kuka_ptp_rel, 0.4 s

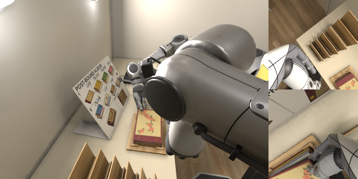R joints 76 58 -96 77 -42 72 -89, 577 -144 869, -38 88 -29, -12 -35 -93, 0, tips 17 44 134, 26 57 135, 8 60 136, -11 46 60. L joints 103 92 -87 110 -58 85 -50, 477 250 1125, 2 -76 -65, 2 -65 76, 10, tips 15 -31 134, 17 -69 135, 7 -47 80, -11 -43 71. Torso joints 649. Base. Camera 533 548 1411, 11 -85 -52, -99 -15 4

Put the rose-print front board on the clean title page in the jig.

R: PTP_REL {A1 5.38, A2 -1.54, A3 -4.19, A4 1.00, A5 -4.21, A6 0.39, A7 7.42}
R: SET_thumb({thumb_x 1.2, thumb_y -19.0, thumb_z 6.8})
R: SET_index({index_x 2.1, index_y 9.3, index_z 2.5})
R: SET_middle({middle_x 1.3, middle_y 8.0, middle_z 4.0})
L: GRIP(10.6)
